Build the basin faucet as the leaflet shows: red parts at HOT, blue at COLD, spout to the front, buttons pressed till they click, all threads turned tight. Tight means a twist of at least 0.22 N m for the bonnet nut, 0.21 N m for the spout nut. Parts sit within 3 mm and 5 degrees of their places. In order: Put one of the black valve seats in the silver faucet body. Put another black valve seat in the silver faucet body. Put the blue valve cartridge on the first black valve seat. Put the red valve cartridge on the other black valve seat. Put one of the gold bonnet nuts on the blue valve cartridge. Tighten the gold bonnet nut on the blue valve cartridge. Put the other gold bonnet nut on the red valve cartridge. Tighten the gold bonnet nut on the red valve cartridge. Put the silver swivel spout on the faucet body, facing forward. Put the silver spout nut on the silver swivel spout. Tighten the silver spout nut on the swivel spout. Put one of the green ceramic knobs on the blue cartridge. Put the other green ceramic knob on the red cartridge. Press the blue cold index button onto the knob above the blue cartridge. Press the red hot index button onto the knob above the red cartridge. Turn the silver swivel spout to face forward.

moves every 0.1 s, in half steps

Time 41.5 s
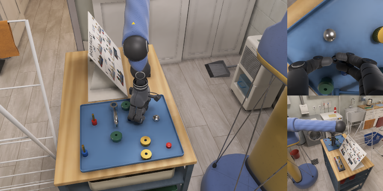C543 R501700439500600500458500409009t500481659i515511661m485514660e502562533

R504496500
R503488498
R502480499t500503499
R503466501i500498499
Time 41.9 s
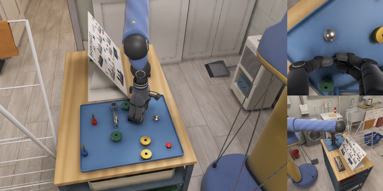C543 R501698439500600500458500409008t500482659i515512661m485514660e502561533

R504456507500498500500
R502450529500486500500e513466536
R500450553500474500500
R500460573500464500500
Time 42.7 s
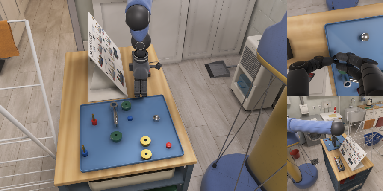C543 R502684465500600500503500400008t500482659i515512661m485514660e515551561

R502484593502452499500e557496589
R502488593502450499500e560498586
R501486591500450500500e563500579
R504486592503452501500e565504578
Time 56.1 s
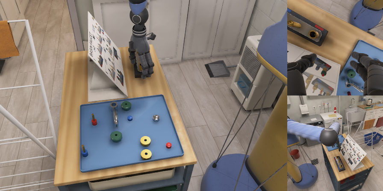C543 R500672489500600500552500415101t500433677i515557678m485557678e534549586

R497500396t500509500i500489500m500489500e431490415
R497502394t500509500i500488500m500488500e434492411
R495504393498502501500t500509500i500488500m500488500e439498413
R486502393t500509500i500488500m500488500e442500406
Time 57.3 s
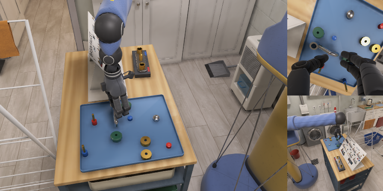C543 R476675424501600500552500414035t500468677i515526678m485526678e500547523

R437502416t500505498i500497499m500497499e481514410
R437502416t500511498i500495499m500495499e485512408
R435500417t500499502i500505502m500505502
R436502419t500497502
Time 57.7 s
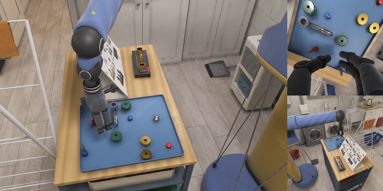C543 R461676406501600500552499414025t500475676i515523677m485523678e496549502

R440504422i500505501m500505501
R445508428
R457510439e501516417
R472514463e502516446
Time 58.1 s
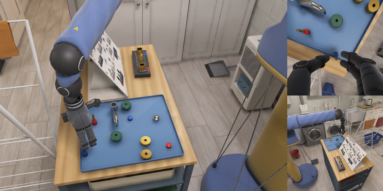C543 R450678391501600500552499414031t500472677i515526678m485526678e496552483

R487514482
R497508495
hold
hold
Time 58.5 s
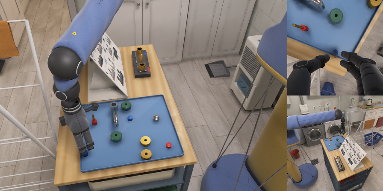C543 R448680390500600500552500414031t500472677i515526678m485526678e496554480

hold
R503518501
R501540502
R503554501
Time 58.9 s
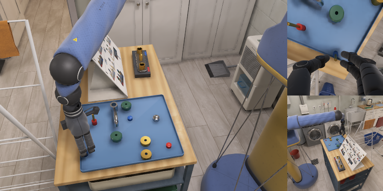C543 R448687390500600500552500414031t500472677i515526678m485526678e496557479

R502552499
R504540500
R503520501
R503506501
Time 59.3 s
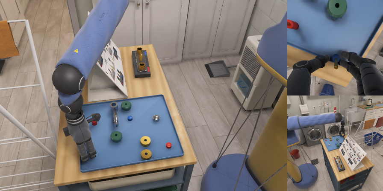C543 R448695391500600500552500414031t500472677i515526678m485526678e496563478

R502500499
hold
hold
Rt500504500i500496500m500496500
Rt500505500i500495500m500495500
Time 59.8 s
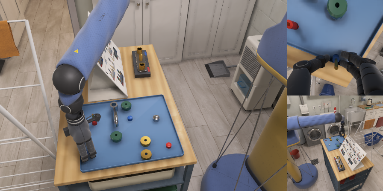C543 R448695391500600500551500414028t500474677i515525678m485525678e496563478

R502498499500500500500t500505500m500495500
Rt500505500i500495500m500495500
Rt500505500i500495500m500495500
Rt500505500i500495500m500495500
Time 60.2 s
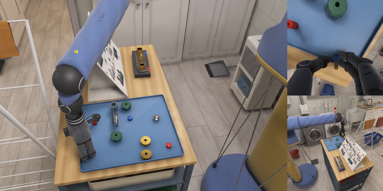C543 R448695391500600500551500414016t500480677i515519678m485519678e496563478

Rt500505500i500495500m500495500
Rt500499500i500495500m500500499
Rt500499500i500495500
Ri500495500m500500499
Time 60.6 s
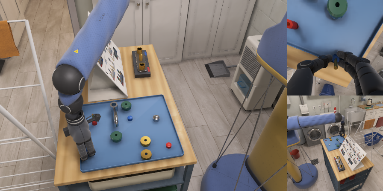C543 R448695391500600500551500414013t500480677i515513678m485519678e496563478

R503496498i500495500
Rt500501500i500499500m500501501
Rt500506498i500498498m500498499
Rt500508497i500496498m500495499
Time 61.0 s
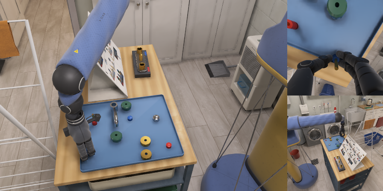C543 R448695390500600500551500414011t500482677i515512678m485519678e496563478

hold
Rt500507497i500495498m500494498
Rt500508497i500495498m500493497
Ri500494498m500492497
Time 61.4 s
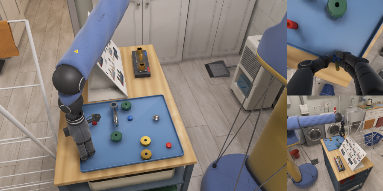C543 R448695390500600500551500414008t500483676i515510677m485519678e496563478

Rt500509497
hold
R505496502m500491497
R508496502
R510496501
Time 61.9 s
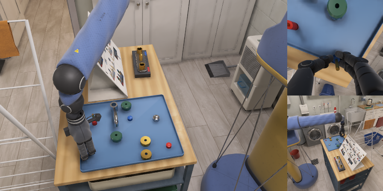C543 R449695391500600500551500414007t500484676i515509677m485519678e496563478

R512496500
R510498501
R508498502
hold
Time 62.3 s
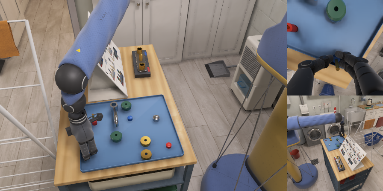C543 R450695391500600500551500414007t500484676i515509677m485519678e496563479

hold
hold
Rt500504498i500498499m500495498
Rt500501500i500499500m500499500
Rt500498500i500502500m500502500
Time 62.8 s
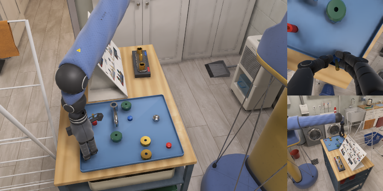C543 R450695391500600500551500414009t500483676i515509677m485519678e496563479

Rt500497500i500503500m500503500
Rt500496500i500505500m500504500
Rt500492500i500514501m500508500
Rt500492500i500516501m500508500
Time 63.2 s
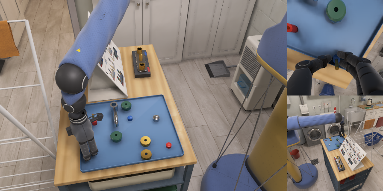C543 R450695391500600500551500414022t500477676i515517678m485525678e496563479

Ri500512501m500504500
Rm500499500
Rm500498500
hold
hold
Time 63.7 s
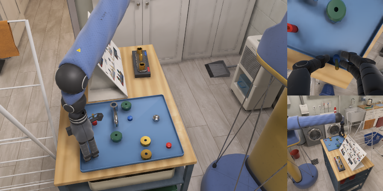C543 R450695391500600500551500414031t500473676i515526678m485527678e496563479

R500498496e501502486
R497502490
R499502489
hold
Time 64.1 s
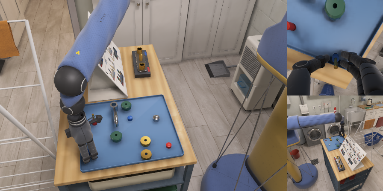C543 R450696390500600500551500414031t500472676i515526678m485527678e496563477

hold
hold
R502496499
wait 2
R503498501t500504500i500495500m500495500
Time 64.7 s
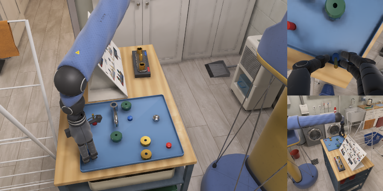C543 R449695390500600500551500414031t500472676i515526678m485527678e496563477

R504498502
R504496502t500504500i500495500m500495500
Rt500504500i500495500m500495500
Rt500504500i500495500m500495500
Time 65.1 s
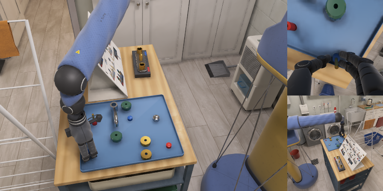C543 R449695390500600500551500414021t500477676i515521678m485521678e496563478

Rt500504500i500495500m500495500
Rt500504500i500495500m500495500
Rt500504501i500494500m500495500
Rt500499500i500499499m500495500
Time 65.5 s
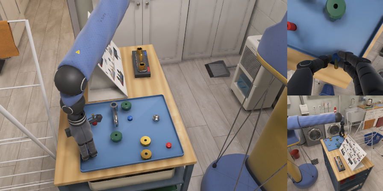C543 R449695390500600500551500414012t500481677i515516679m485516678e496563478

Rt500502499i500497499m500498499
Rt500508496i500493497m500495497
Rt500512496i500492497m500494497
Ri500492497
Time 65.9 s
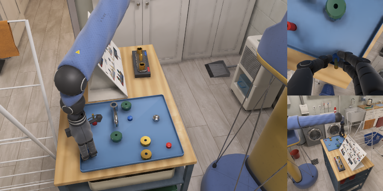C543 R449695390500600500551500414010t500482676i515515678m485514677e496563478

hold
Rt500509497
R504488500
R503478501
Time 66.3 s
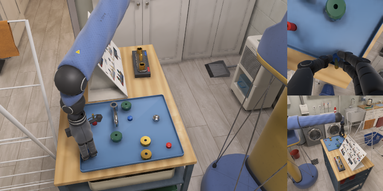C543 R450695390500600500551500414009t500482676i515515678m485514678e496563478

R503466501
R508458507
R523450524500504500500
R538450543500510500500
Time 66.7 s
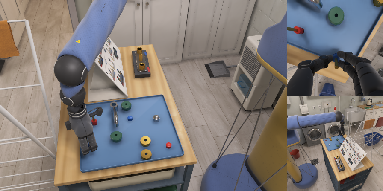C543 R451687393500600500550500414009t500482676i515515678m485514678e495558484

R552460563502514499500t500510496i500491497m500493498e499476576
R561472576502516499500t500511495i500490496m500492497e503482586
R566480580502516499500t500512495i500489496m500491497e505490591
R570486582501518497500t500513494m500490496e509498594
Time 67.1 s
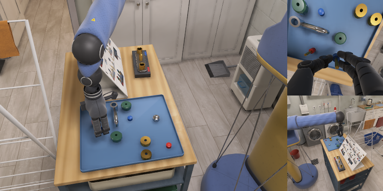C543 R464680409499600500540500408009t500483676i515515678m485514678e496552503

R570488582501518497500i500488495e513498596
R568490583501518497500e516498594
R569488585501518497500
R568488583502516499500
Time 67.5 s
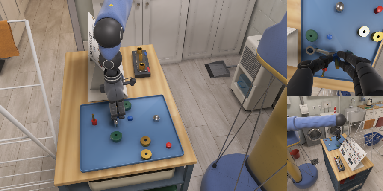C543 R479678427499600499527500404008t500483676i515515678m485514678e500551525

R564490585502516499500
R561490587501518497500e531502591
R554490591501518497500e536500592
R545490596502518499500e542500598
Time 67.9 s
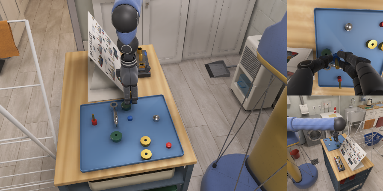C543 R490676444499600499516500401008t500483676i515515678m485514678e507551546

R535490599502516499500t500511496i500489496m500492497e548504601
R526488603501516497500t500509496i500491496m500493497e554502600
R517492603501518497500t500511496i500489496m500492497e559508596
R511490604502518499500t500510496i500491496m500493497e563506595
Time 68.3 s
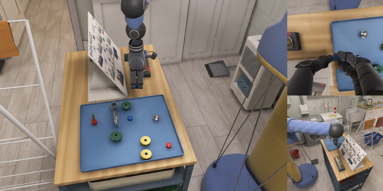C543 R497674469500600499501499400009t500483676i515515678m485514677e519551568

R506490604502516499500t500509497i500491497m500494498e567508595
R503490604502516499500t500508497i500492497e571510589
R503492606502518499500e575510584
R502490605503518501500t500509497i500491497e577512583
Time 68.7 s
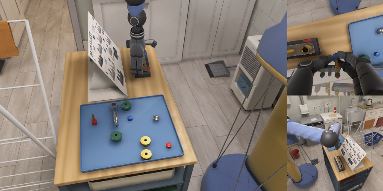C543 R498673493500600499488499401009t500483676i515515678m485514678e535553588

R502488605503518501500e578512578
R503492604502518499500t500511495i500490496m500492497e579512570
R503492604500516500500t500509496i500491496m500494497
R503490604503516501500
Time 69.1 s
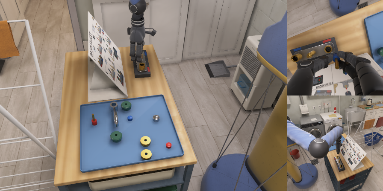C543 R498671516500600499475499403009t500483676i515515678m485514678e553556604

R504490608503518501500t500508497i500492497m500494498
R502488605503518501500t500509497
R502490605502518499500
R501494600500516500500t500510496i500491496m500493497
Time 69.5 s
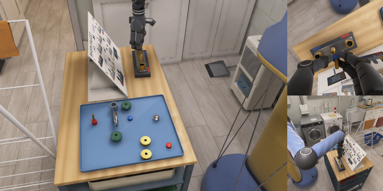C543 R498670540501600499462500407009t500483676i515515678m485514678e571561615

R503498590503516501500t500509497i500492497m500494498
R504502576503518501500
R503508546503514501500t500510496i500491497m500493498
R502514524503510501500t500509497i500492498m500494498
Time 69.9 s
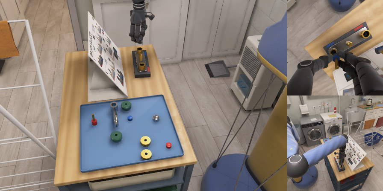C543 R499671557500600499451500413009t500483676i515515678m485514678e582563620

R502518508i500492497
R503518501
R502514499
R503512498
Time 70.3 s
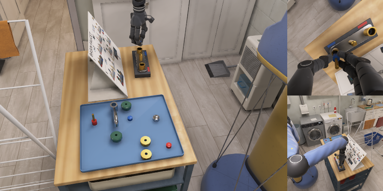C543 R498675558500600500450501414009t500483676i515515678m485514678e582564620

R503510498
R503506498
R503502498
hold
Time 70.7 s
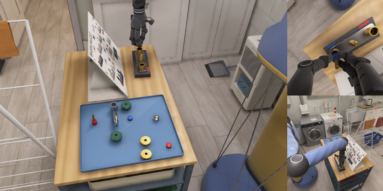C543 R498678558500600500450501414009t500483676i515515678m485514678e581564619

hold
hold
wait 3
R502504499
R502510499
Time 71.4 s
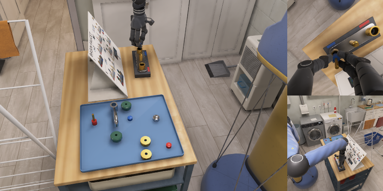C543 R498679558500600500450501414009t500483676i515515678m485514678e581564619

R502512499
R503510498498502501500
R503506498498516501500
R503502498500530500500
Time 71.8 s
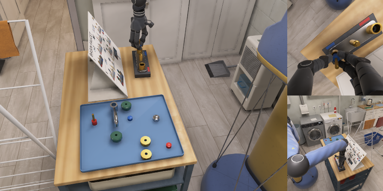C543 R498682558500600500445500416009t500483676i515515678m485514678e581564619

R503498498500536500500t500510496i500491497
R503498498501536502500t500511495i500490496m500492497
R503500498501536502500t500512495i500489496
R503502498500536500500t500513494i500488495m500491496
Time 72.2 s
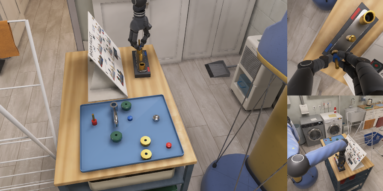C543 R499682558500600500422500437009t500483676i515515678m485514678e581564619

R502502499500536500500
R501500497500534500500
R502500499500520500500
hold
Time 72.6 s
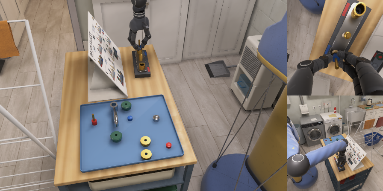C543 R499683558500600500411500453008t500483676i515514678m485513677e580564619

R502498499
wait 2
Rt500507497i500495498m500496498
Rt500501500i500500501m500499500
Rt500499500i500502500m500502500
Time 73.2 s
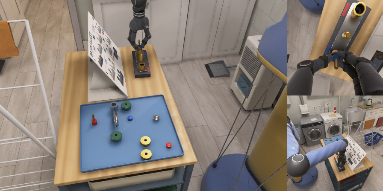C543 R499683558500600500412500453010t500481676i515514678m485514677e580564619

Rt500498500i500503500m500503500
Rt500497500i500505500m500504500
Rt500495499i500508500m500508500
Rt500494500i500510501m500509501
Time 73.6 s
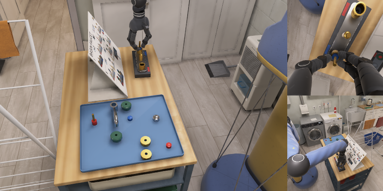C543 R499683558500600500412500453020t500477676i515520677m485520677e580564619

Rt500497501i500507501m500506501
Rt500499501i500502501
hold
Ri500499500
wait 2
R503478498t500497500i500503500m500503500
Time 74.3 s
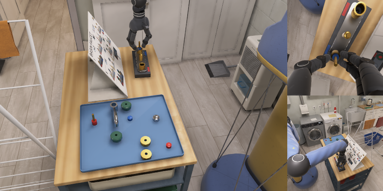C543 R499683558500600500412500453026t500475677i515524678m485524678e580564619

R503458494
R502452471
R503456443
R502470418
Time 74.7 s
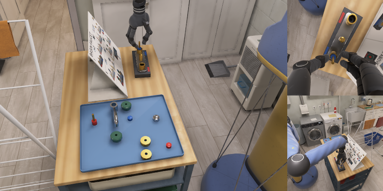C543 R499674552500600500412500453032t500472677i515527678m485526678e579563618

R501486403
R501496396
R501498396
R504498397498498501500
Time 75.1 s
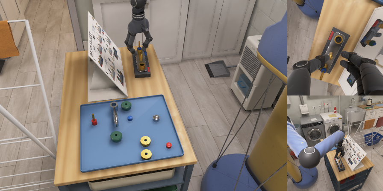C543 R498673530500600501412501453032t500472677i515527678m485527678e563562610

R504498397
R503498395
R501500396500498500500
R501500396
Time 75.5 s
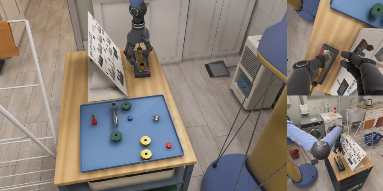C543 R498673508500600501412500452032t500472677i515527678m485527678e546561598

R501498396
R504498397497498499500
R504500397
R501498396498498501500
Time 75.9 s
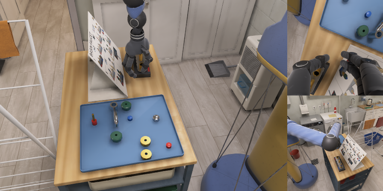C543 R498674485500600500413500451032t500472677i515527678m485527678e530563583

R499498397500498500500
R496500399500498500500
R487500399
R471500404498498501500
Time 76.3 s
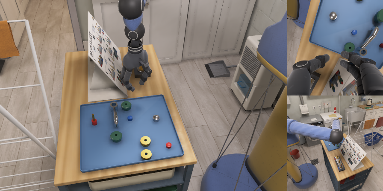C543 R496674463500600501413501450032t500472677i515527678m485527678e516564563

R459500411
R443502420
R431502431500498500500
R421500441
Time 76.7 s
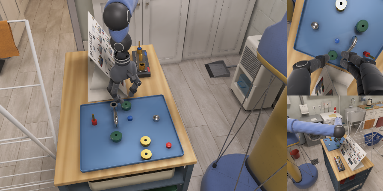C543 R483675445501600500414501449032t500472677i515527678m485527678e507566545

R414500450499498503500
R413502455
R414504457
R420508460499498503500
